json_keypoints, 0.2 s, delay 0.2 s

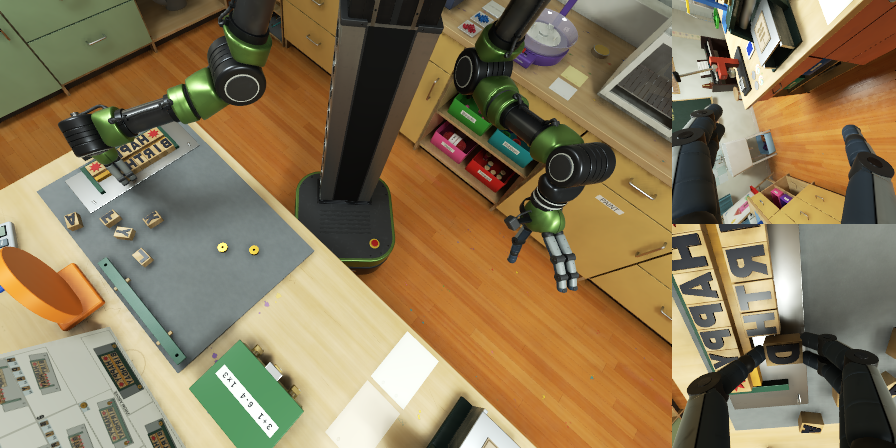R 171 -703 50, -1 1 -100, 74 68 0, 35, tips 0 -27 145, 12 25 147, -12 25 146. L 495 294 251, 77 14 -62, -61 -9 -78, 126, tips 0 75 145, 12 -74 147, -12 -74 147. Base. Camera 679 -203 869, -41 10 -91, 2 99 10
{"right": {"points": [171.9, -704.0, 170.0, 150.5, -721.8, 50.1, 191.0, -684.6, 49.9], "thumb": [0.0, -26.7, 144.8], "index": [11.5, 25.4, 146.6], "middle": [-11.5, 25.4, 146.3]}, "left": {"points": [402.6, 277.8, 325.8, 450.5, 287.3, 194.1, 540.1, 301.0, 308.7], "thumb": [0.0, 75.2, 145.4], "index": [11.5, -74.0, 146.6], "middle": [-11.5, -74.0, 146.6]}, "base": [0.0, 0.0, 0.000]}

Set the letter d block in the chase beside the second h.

{"right": {"points": [171.0, -703.0, 156.8, 155.0, -716.2, 36.9, 184.9, -688.7, 36.8], "thumb": [0.0, -17.0, 142.3], "index": [11.5, 16.7, 144.6], "middle": [-11.5, 16.8, 144.4]}, "left": {"points": [402.6, 278.0, 325.9, 450.4, 287.2, 194.1, 540.1, 301.2, 308.6], "index": [11.5, -74.1, 146.5], "middle": [-11.5, -74.1, 146.5]}, "base": [-0.1, -0.1, -0.001]}
